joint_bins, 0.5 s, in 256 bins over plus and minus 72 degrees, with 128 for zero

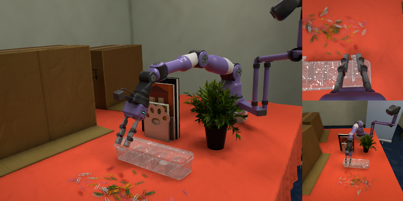R joints -29 65 38 -3 44 171, 504 293 79, 46 30 -83, 64 -76 8, 20. Camera 587 1077 404, -21 -94 -25, -97 23 -4

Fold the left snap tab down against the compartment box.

120 141 109 144 138 127 108
